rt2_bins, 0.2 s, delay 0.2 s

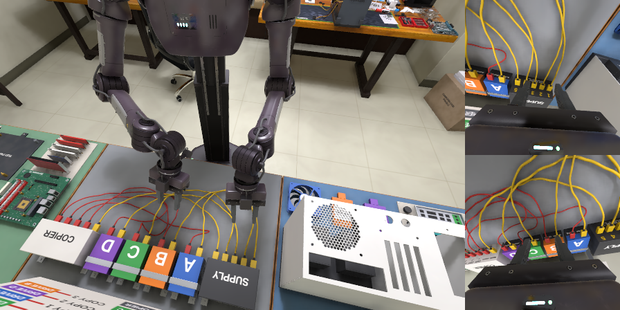R 512 -99 890, 40 -16 -90, 37 93 1, 50. L 561 139 890, 42 -1 -91, 2 100 0, 51. Base. Camera 782 101 1540, -58 0 -82, -1 100 1

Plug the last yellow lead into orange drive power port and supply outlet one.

0 127 128 128 128 128 128 139 128 128 128 128 128 128 138 128 128 128
